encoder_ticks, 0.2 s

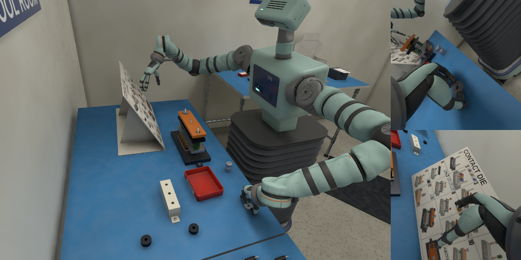R joints 50 55 -9 104 102 -106 35, 550 -261 189, 1 0 -100, 82 57 1, 81, tips 12 -11 103, 20 87 105, 6 90 105. L joints 39 98 -63 110 149 -54 -81, 347 364 -2, 0 0 -100, -1 100 0, 14, tips 14 -19 91, 14 -56 91, 5 -37 61. Torso joints 203. Base. Camera 732 786 619, -32 -78 -53, -94 33 7
2618,2669,1944,3228,3213,836,2450,81,12,-11,103,20,87,105,6,90,105,2492,3166,1331,3300,3741,1432,1123,14,14,-19,91,14,-56,91,5,-37,61,203,0,0,2048

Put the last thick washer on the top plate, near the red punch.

2619,2669,1944,3228,3213,836,2450,81,12,-11,103,20,89,104,6,90,105,2491,3165,1331,3299,3741,1432,1123,0,15,-24,90,15,-52,91,5,-37,58,203,0,0,2048
